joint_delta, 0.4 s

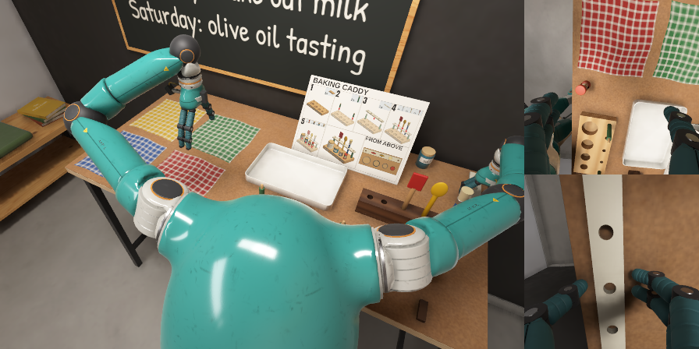R joints 79 73 -59 36 92 -83 -95, 547 -609 19, 0 1 -100, 24 97 0, 55, tips 0 -39 145, 12 33 147, -12 33 147. L joints 95 86 -37 116 -67 113 49, 399 291 275, -1 1 -100, 98 -18 -1, 126, tips 0 75 145, 12 -74 147, -12 -74 147. Torso joints 418. Base. Camera -271 -60 828, 68 16 -71, 23 -97 0

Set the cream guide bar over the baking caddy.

R500500500500500500500495t500505500i500500500m500500500 B500500500
